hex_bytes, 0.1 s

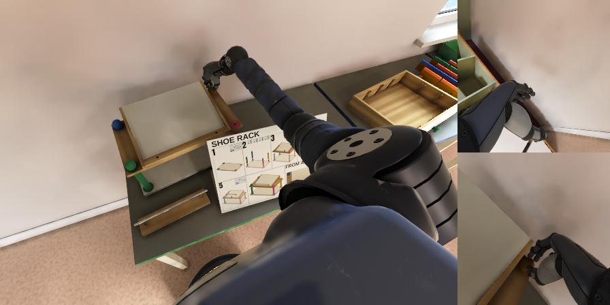R -70 546 690, -9 99 11, -64 -14 75, 14, tips 15 34 123, 24 62 125, 6 62 124, -10 40 64, -21 39 58. L -636 458 -121, -53 76 37, 63 64 -43, 78, tips 15 -1 124, 21 -93 126, 4 -93 125, -12 -94 122, -28 -95 107. Base. Head -40 56. Camera 765, 0 83 55, 100 0 0

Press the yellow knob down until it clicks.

7F580F7C080080080087C7FF7E580380080080080081D7F78017FF80C7FA7FF80C80080080080080080031F800800800800800800800800800800800800800800800800800800800800
